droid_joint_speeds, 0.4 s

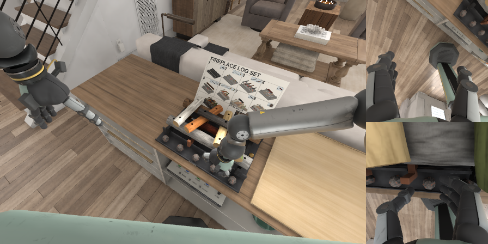R joints 85 31 -117 119 -61 -26 -72, 410 -112 63, 15 6 -99, -40 -91 -12, 54, tips 0 -36 145, 23 34 146, 0 35 146, -23 35 146. L joints 160 62 -140 131 -84 31 -123, 376 344 382, 0 0 -100, 0 -100 0, 126, tips 0 76 145, 23 -74 147, 0 -74 147, -23 -74 147. Torso joints 750. Base. Camera 129 7 733, 60 5 -80, 8 -100 0

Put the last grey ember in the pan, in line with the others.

[0.42, 0.07, 0.17, 0.33, -0.30, 0.37, 0.34, 0.57, 0.000, 0.000, 0.000, 0.000, 0.000, 0.000, 0.000, 0.000, 0.000, 0.000, 0.000, 0.000, 0.00, 0.00, 0.00, 0.00, 0.00, 0.00, 0.00, 0.00, 0.000, 0.000, 0.000, 0.000, 0.000, 0.000, 0.000, 0.000, 0.000, 0.000, 0.000, 0.000, -0.001, 0.000, 0.000, 0.000]
